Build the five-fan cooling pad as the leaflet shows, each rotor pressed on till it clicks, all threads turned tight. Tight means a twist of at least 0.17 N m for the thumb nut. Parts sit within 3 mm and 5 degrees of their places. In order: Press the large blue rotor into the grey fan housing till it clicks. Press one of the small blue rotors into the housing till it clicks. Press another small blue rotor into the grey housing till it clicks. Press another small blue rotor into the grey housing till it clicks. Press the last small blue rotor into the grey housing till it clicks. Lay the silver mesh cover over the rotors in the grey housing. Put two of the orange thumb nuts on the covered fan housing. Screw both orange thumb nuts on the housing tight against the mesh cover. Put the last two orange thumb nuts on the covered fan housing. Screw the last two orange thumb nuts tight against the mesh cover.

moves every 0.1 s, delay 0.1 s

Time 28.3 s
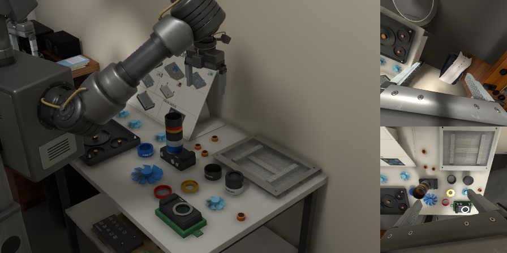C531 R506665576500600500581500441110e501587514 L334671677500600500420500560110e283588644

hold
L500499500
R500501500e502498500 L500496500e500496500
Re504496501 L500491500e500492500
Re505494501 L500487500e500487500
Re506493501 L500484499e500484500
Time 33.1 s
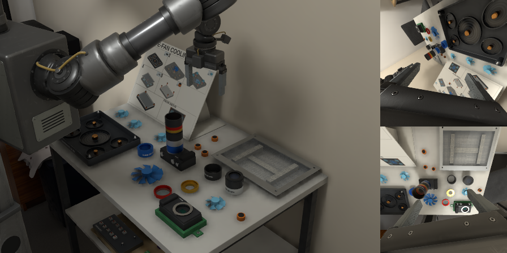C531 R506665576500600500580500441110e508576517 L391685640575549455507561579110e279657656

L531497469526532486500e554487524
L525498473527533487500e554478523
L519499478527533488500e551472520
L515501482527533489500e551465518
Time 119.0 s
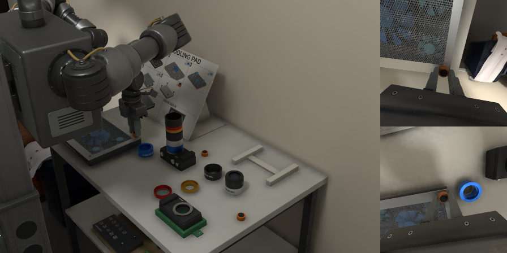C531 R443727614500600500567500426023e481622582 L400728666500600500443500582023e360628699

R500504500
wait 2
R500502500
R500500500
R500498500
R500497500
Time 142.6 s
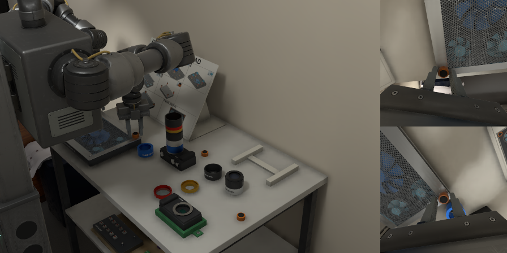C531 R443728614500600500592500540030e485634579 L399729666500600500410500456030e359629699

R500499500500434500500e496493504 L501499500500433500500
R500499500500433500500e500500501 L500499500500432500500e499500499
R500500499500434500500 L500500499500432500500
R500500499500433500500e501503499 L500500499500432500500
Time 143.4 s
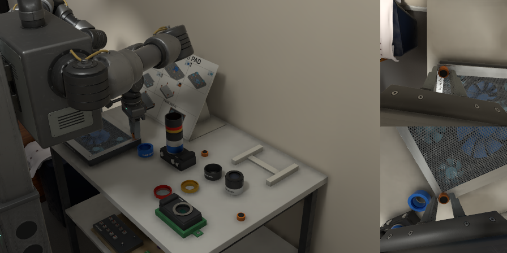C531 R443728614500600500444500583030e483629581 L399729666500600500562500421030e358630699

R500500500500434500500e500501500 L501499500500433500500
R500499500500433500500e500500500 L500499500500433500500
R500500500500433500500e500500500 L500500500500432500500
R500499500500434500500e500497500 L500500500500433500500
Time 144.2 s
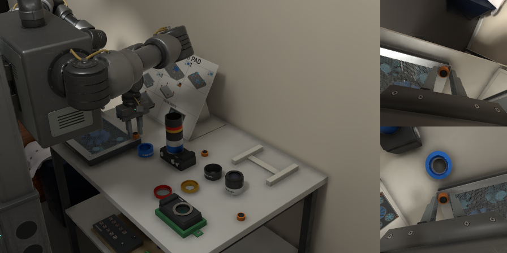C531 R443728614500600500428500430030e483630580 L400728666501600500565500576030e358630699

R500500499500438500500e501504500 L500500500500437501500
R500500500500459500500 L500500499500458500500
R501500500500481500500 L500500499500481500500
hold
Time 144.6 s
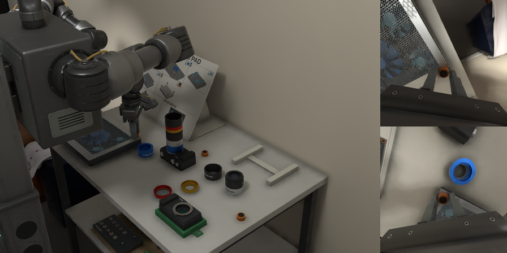C531 R443728614500600500489501401030e484630580 L399729666500600500500500600030e358631699

hold
hold
R500500500500505500469 L500500500500505500470
R500500500500513500500 L500499500500512500500
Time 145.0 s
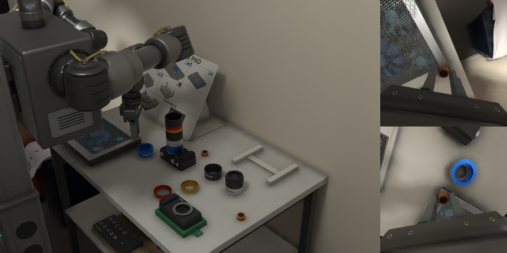C531 R443728614500600500491500400030e484630580 L399729666500600500499500600030e358631699

R500500500500532500500 L500499500500532500500
R500500499500551500500 L500499500500551500500e501497500
R500500499500563500500 L500500500500564500500
R500500499500567500500e503512496 L500500499500567500500
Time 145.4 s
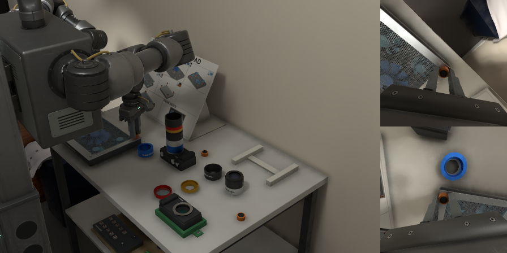C531 R443728614500600500446500416023e484633580 L400729666500600500545500589024e358631699

R500500499500567500500e501507498 L500499499500568500500
R500500500500567500500e500499500 L499499499500568500500
R500500500500567500500 L499499500500568500500
R500500500500567500500e500499500 L499499500500567500500e499498500
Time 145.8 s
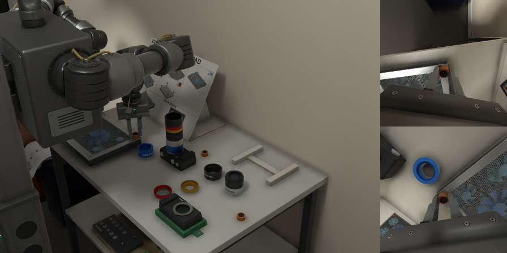C531 R443728614500600500401500488023e485636579 L400729666500600500598500521024e358630699

R500500499500567500500e501501499 L500499500500567500500
R500500499500567500500e500495501 L500499500500568500500
R500500499500567500500 L500499500500568500500
R500500499500567500500e500500500 L500499500500567500500
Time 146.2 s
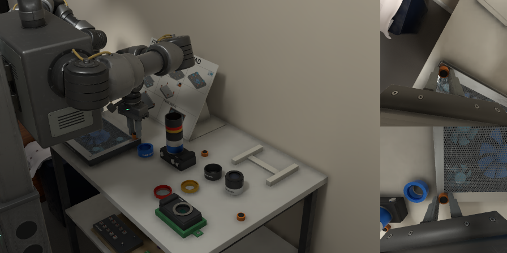C531 R443728614500600500428500569023e485636579 L399729666501600500578500438024e358630699

R500500499500567500500e501501499 L500499500500567500500
R500500499500566500500e500497500 L500500500500567500500
R500500499500567500500e501502499 L500500500500568500500
R500500499500567500500e500499500 L500499500500568500500
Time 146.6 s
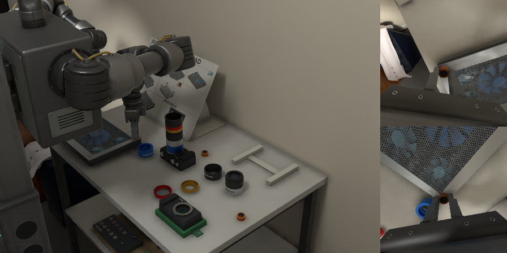C531 R442728614500600500508500600023e485636579 L400729666500600500501500400024e358630699

R500500499500567500500e500502500 L499499500500567500500
R500500499500567500500e500497501 L499499500500567500500
R500500499500567500500 L499499500500567500500
R500500499500567500500e499499501 L499499500501567500500e503498500
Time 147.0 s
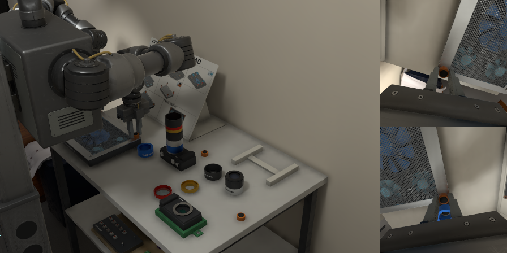C531 R443728614499600500582500557023e485636579 L400729666500600499423500436024e358629699

R500500499500567500500 L500500500501568500500
R500500499500563500500 L500499500500564500500
R500500499499543500500 L500500500500543500500
R500500499499519500500 L500499500500519500500
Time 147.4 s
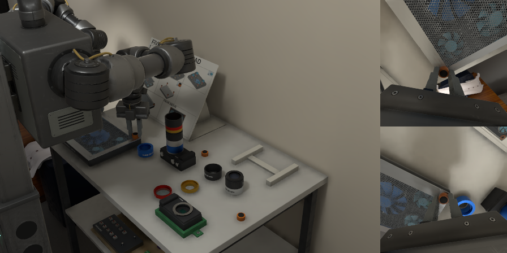C531 R443728614500600501597500477023e486638578 L400729666500600500401500516024e359629699

hold
hold
R500500500500496500510 L499499500500496500510
R500500500500488500507e499493502 L499499500500488500507
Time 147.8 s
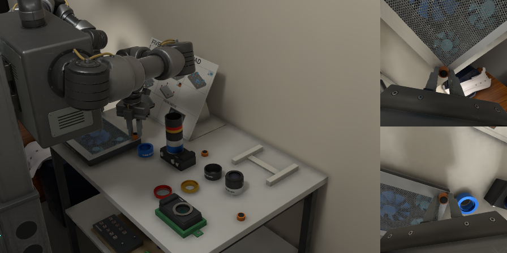C531 R443728614500600500595500469023e486640578 L400729666500600500403500524024e359629699

R500500500500468500500 L499499500500468500500e500497500
R499499500500449500500 L500500499500448500500
R500499499500436500500 L500500499500436500500
R500499499500434500500 L501500499500434500500
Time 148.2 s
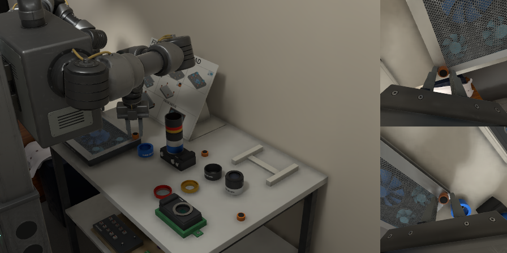C531 R442728614500600500599500516030e485636579 L399729666500600499403500476031e359629699

R501500500500434500500e495481505 L500500500501433500500e502500500
R500500500500434500500e496489504 L500500500501432500500
R500500500500433500500 L500500500500432500500
R500499500500434500500e501501499 L500500500500433500500
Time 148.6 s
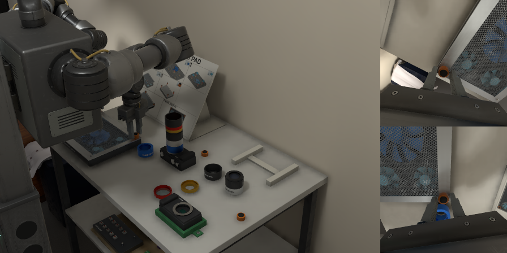C531 R443729614500600500551500586030e484630580 L399729666500600500457500410031e359629699

R500499500500433500500e501502499 L500500500500433500500
R500500499500433500500e501502499 L500499500500433500500
R500500500500434500500e499499501 L501499499500433500500
R500500500500433500500e498498502 L501500500500432500500
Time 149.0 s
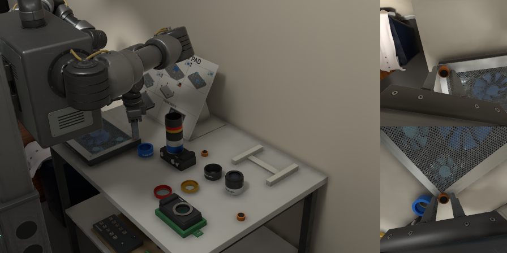C531 R443728614500600500466500594030e484630580 L399729666500600500542500409031e358630699

R500500500500434500500e501502499 L500500499500433500500
R500499500500433500500 L500499500500432500500
R500500499500433500500e501502499 L500500500500433500500
R500500500500433500500 L500500500501432500500
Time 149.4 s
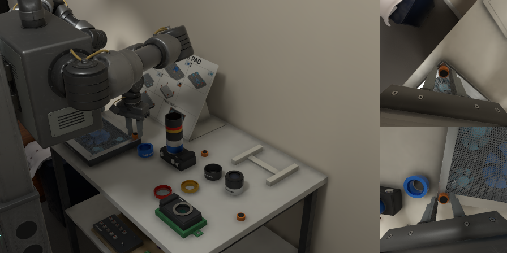C531 R443728614500600500406500534030e483630581 L400729666500600500597499476031e358630699

R500500499500434501500e502503499 L499500500500433500500e502498499
R501500500500434500500e501499499 L500500500500433500500
R500500499500433500500e501502499 L500500500500433500500
R500500500500433500500e500502500 L501500499500432500500
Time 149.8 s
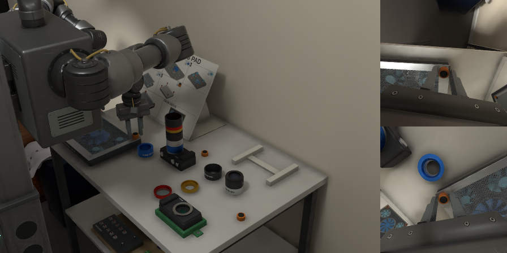C531 R443728614500600500414500449030e484630580 L399729666500600500580500560031e358630699

R500500500500433500500e500500500 L500500499500433500500
R500500500500437500500e501504499 L500500500500437500500
R500499500500458500500 L500499500500458500500
R500500500500481500500 L500500500500480500500
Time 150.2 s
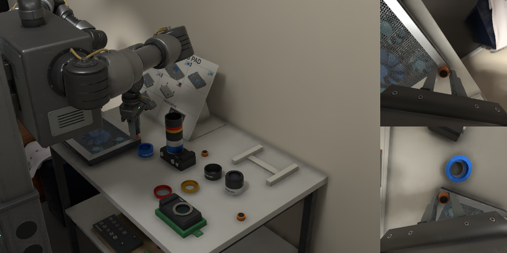C531 R443728614500600500473500404030e484630580 L400729666500600500516500599031e358630699

hold
R500500500
hold
R500500500500503500469 L500500499500503500469
R500500500500507500500 L500500499500507500500
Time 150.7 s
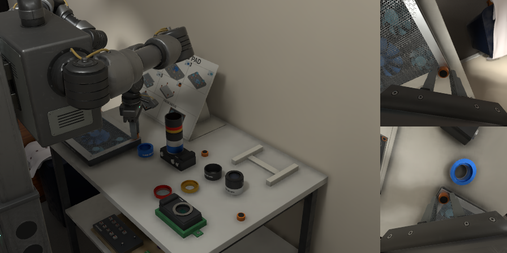C531 R443728614500600500489500401030e484630580 L399729666500600500498500600031e358630699

R500500500500521500500 L500500499500521500500
R500500500500542500500 L500500500500542500500
R500500500500558500500 L500500500500559500500
R500500500500565500500e503514496 L500500500500566500500
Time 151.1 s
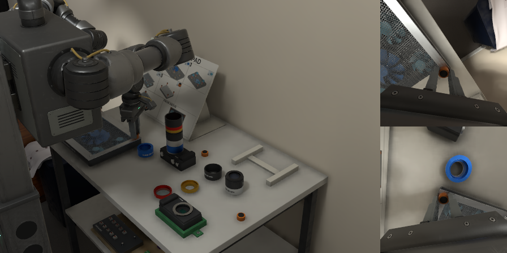C531 R443728614501600500463500407023e484633580 L400729666500600500525500597024e358630699

R500500500500567500500e502507498 L500500499500567500500
R500500500500567500500e501499500 L500500499500567500500e501498500
R500500500500567500500 L500500499500568500500
R500500500500567500500e500499500 L499500499500568500500
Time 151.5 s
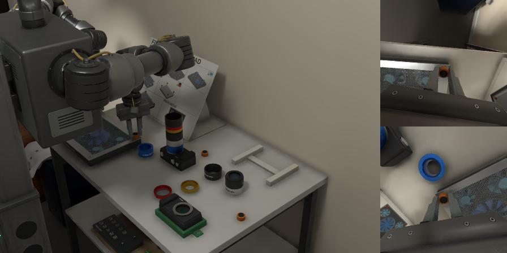C531 R443728614500600500405500468023e485636579 L400729666501600500590499543024e358631699

R500500500500567500500 L499500499500567500500
R500500500501567500500e501496500 L499500499500567500500
R500500499501567500500 L500500499500568500500e502498500
R500500499500567500500e500495501 L499500499500568500500
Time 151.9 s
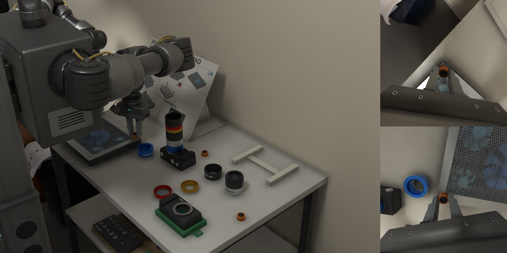C531 R443728614500600500415500553023e485637579 L399729666501600500590499457024e358630699

R500500499500567500500 L499500499500568500500
R500500499500567500500e500499500 L499500499500567500500
R500500499500567500500e500500500 L499500500500567500500
R500500499500567500500e499497501 L499500500500567500500
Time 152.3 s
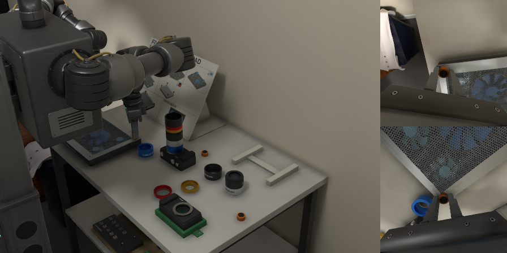C531 R442729614500600500487500599023e485637579 L399729666500600500523499403024e358630699

R500500499500567500500e500501500 L499500500500568500500
R500500499500567500500e500500500 L499500500500567500500
R500500499500567500500e501502499 L499500500500567500500
R500500499500566500500e500500500 L499500500500567500500
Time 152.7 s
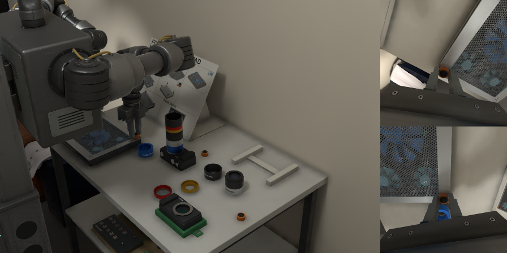C531 R443729614500600500569500573023e485636579 L399729666500600499439500421024e358629699

R500500499500566500500 L499500500500567500500
R500500499500567500500e501508498 L500500500500568500500
R500500499500554500500e501504499 L500500500500554500500
R500500499500530500500 L500500501500531500500
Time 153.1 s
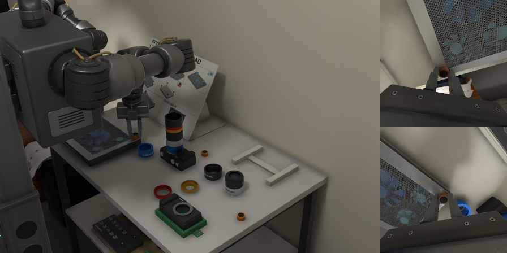C531 R443729614500600500600500493023e486638578 L399729665500600500400500497024e359629699

hold
hold
hold
R500500499500495500510 L500500500500495500510
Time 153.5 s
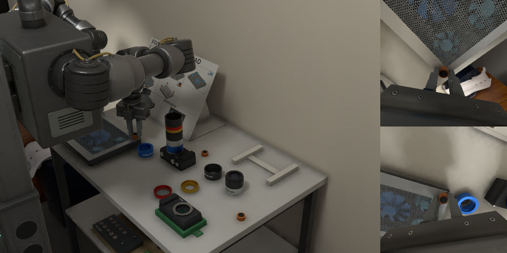C531 R443729614500600501594500467023e486638578 L399729665500600500403500525024e359629699

R500500499500488500507 L500500500500487500507
R500500499500469500500 L500500500501469500500e501499501
R500500500500450500500 L500500500501451500500
R500499500500438500500 L500499500500439500500
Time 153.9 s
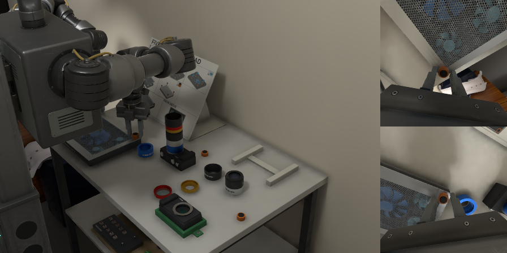C531 R443729614500600500597500477032e486637578 L399729666500600500401500514032e359629699

R500499500500436500500e494481506 L500499500500436500500e499499501
R500499500500436500500 L500500500500435500500
R500500500500436500500e497491503 L500500499500436500500
R500500500500436500500e498500502 L500500499500436500500
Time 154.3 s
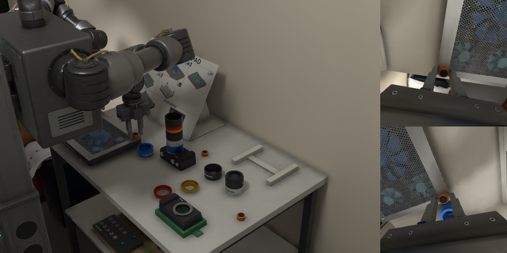C531 R443728614500600500579500561030e484631580 L399729666500600500426500432031e359629699

R500500500500436500500e499502501 L500499500500436500500
R500500500500436500500e499500500 L501499500501436500500e500500501
R500500500500436500500e499500501 L500500500501436500500
R500500499500436500500e501502499 L500500499500436500500e501500499
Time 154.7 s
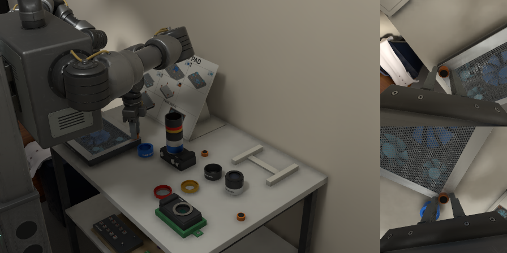C531 R443729614500600500506500600030e484630580 L399729666500600500503500400031e358630699

R500500499500435500500 L500500500500436500500
R500499500500436500500e500501500 L500499500500436500500
R500500500500436500500 L500500500500436500500e501500499
R500500500500436500500e501502499 L499500500500436500500
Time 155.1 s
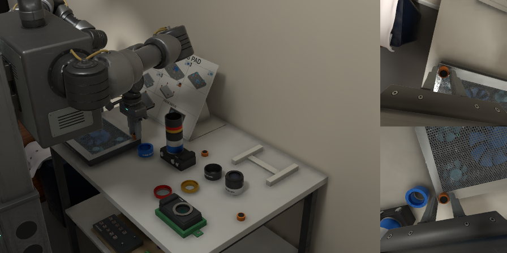C531 R443729614500600500429501570030e483630581 L400729666500600500576500435031e358630699

R500499500500436500500 L500500500500436500500
R500501499500436501500e503505498 L500500499500436500500
R500500500500436500500 L501500500500436500500
R500500500500436500500e502503498 L500500500500436500500e502499499
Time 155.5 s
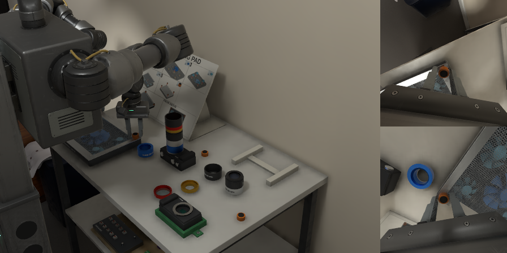C531 R443728614500600500400500494030e483629581 L399729666500600500599500515031e358630699

R500499500500436500500e500500500 L500500500500436500500
R500500499500436501500e502504499 L499500500500436500500
R500500500500436500500e501503499 L500500499500436501500
R500499500500435500500e501501499 L500499500500436501500
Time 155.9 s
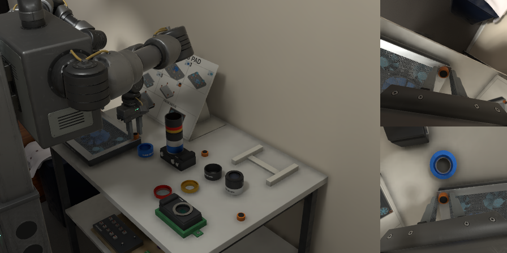C531 R443729614500600500439500421030e483630580 L399729666501600500555500584031e358630699

R500500500500440500500 L500500500500440500500
R501500500500459500500e500498500 L500500500500459500500
R500500500500482500500 L500500499500482500500
hold
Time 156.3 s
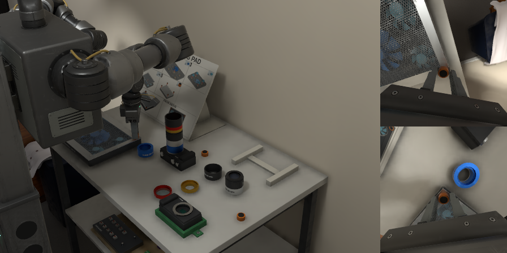C531 R443728614500600500509500400030e483629581 L399729666500600500483500599031e358631699

hold
hold
R500499500500505500470 L500499500500504500469
R500499500500512500500 L500499500500512500500
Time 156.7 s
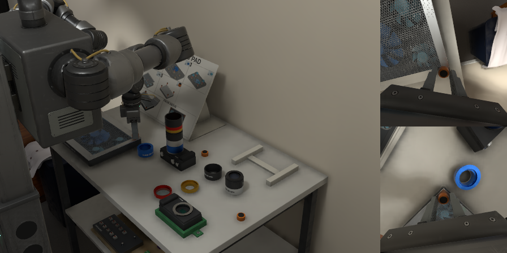C531 R443729614500600500513500401030e484630580 L399729666500600500480500598031e358631699

R500500500500531500500 L500500500500531500500
R500500500500549500500 L500500500500549500500
R500500500500560500500 L500500500500560500500
R500500500500564500500e503514496 L500500500500563500500e501498500
